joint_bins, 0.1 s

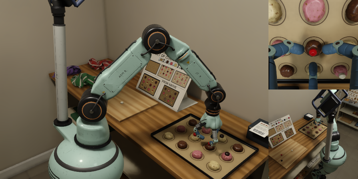R joints 36 33 101 6 41 -100, 397 -304 57, 0 0 -100, 51 86 0, 38, tips 0 -27 133, 24 13 132, -24 13 132. Torso joints 289. Base. Camera -448 -835 797, 55 71 -44, 78 -62 -2

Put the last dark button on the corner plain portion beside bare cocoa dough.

120 122 140 128 122 135 69 128 128 128 128 128 128 128 128 128 128 128 128 128
